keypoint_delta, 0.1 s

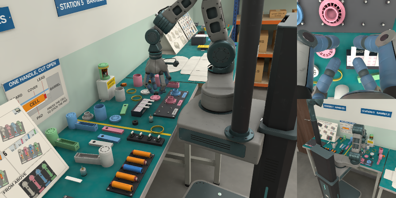R 6 502 1097, 0 100 0, -91 0 -41, 40, tips 0 -29 157, 29 0 157, 0 30 158, -29 0 157. Base. Camera 592, -4 45 89, 100 8 0

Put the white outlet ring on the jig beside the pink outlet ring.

R447484491500499501501499500t500500500i501500500m500501500r500500500 B500500500
